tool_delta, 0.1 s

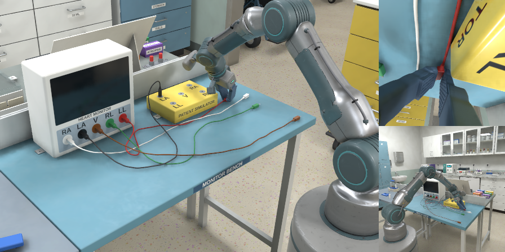R 159 786 1570, 30 85 43, -74 -8 67, 10. Base. Camera 805, 1 50 86, 100 -3 0

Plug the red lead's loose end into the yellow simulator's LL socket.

R492502483499506505490 B500500500
